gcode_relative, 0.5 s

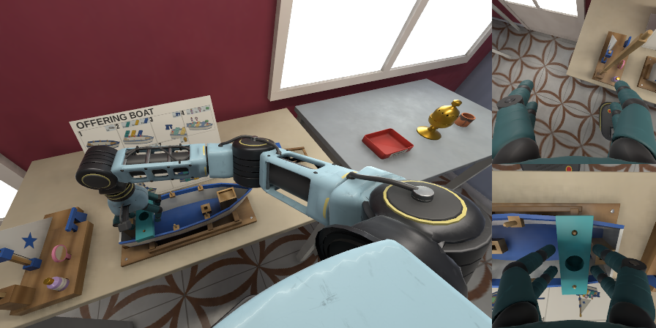R 483 48 98, 1 1 -100, 28 96 2, 52, tips 19 -34 131, 19 34 131, -19 34 131, -19 -34 131. L 401 450 355, 44 13 -89, 3 -99 -13, 112, tips 19 66 131, 19 -66 131, -19 -66 131, -19 66 131. Base. Camera 116 -43 616, 52 -38 -76, -59 -81 0

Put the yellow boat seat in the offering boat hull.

T1 G91 G1 X12.5 Y-65.9 Z57.0 A0.8 B0.0 C-1.9 S57.2
T1 M100 (thumb) 0.0 -3.3 -0.1
T1 M100 (index) 0.0 2.3 -0.1
T1 M100 (middle) 0.0 3.0 -0.1
T1 M100 (ring) 0.0 -2.5 -0.1
